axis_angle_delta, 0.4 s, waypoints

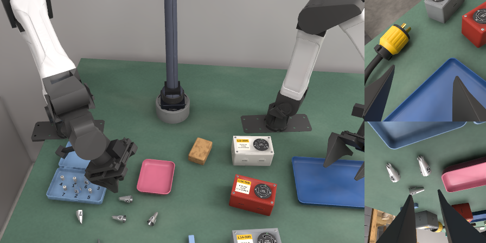R 295 -139 870, 18 52 -84, -95 30 -1, 32. L 305 373 910, 65 -52 -55, -75 -52 -40, 75. Camera 770 -16 1579, -68 4 -73, 5 100 1

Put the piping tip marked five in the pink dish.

right position: 0.4 0.8 -4.3; rotation: 0.01 0.10 0.99 5.0
